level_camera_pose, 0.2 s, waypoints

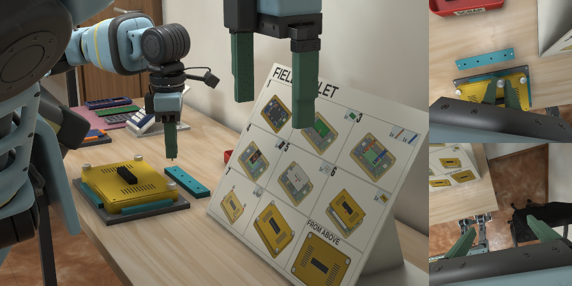R 52 182 696, -1 100 -1, 42 -1 -91, 110. L -98 431 1307, 0 100 1, 0 1 -100, 16. Base. Camera 1283, -1 31 95, 100 3 0
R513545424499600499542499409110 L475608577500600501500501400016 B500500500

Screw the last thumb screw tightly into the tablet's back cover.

L469608570500600501536501407010
